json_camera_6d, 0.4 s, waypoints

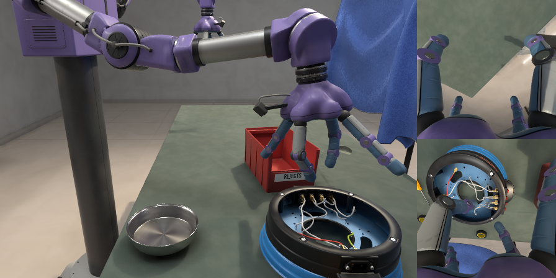R 238 59 605, 18 96 22, 74 -27 62, 62, tips 0 -41 179, 144 0 160, 0 41 179, -144 0 160. L -4 -405 1391, 0 95 32, -13 32 -94, 195, tips 0 110 179, 110 0 179, 0 -110 179, -110 0 179. Camera 1152, 0 -95 -32
{"right": {"position": [0.238, 0.059, 0.605], "rotation": [-0.653, -0.050, 0.756, 0.737, -0.274, 0.618], "gripper": 0.062, "thumb": [0.000, -0.041, 0.179], "index": [0.144, 0.000, 0.160], "middle": [0.000, 0.041, 0.179], "ring": [-0.144, 0.000, 0.160]}, "left": {"position": [-0.004, -0.405, 1.391], "rotation": [0.992, 0.039, -0.121, -0.128, 0.318, -0.939], "gripper": 0.195, "thumb": [0.000, 0.110, 0.179], "index": [0.110, 0.000, 0.179], "middle": [0.000, -0.110, 0.179], "ring": [-0.110, 0.000, 0.179]}}

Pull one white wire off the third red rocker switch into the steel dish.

{"right": {"position": [0.241, 0.066, 0.635], "rotation": [-0.898, 0.083, 0.432, 0.397, -0.270, 0.877], "gripper": 0.062, "thumb": [0.000, -0.041, 0.179], "index": [0.147, 0.000, 0.157], "middle": [0.000, 0.041, 0.179], "ring": [-0.147, 0.000, 0.157]}, "left": {"position": [-0.004, -0.405, 1.391], "rotation": [0.992, 0.039, -0.122, -0.128, 0.318, -0.940], "gripper": 0.195, "thumb": [0.000, 0.110, 0.179], "index": [0.110, 0.000, 0.179], "middle": [0.000, -0.110, 0.179], "ring": [-0.110, 0.000, 0.179]}}
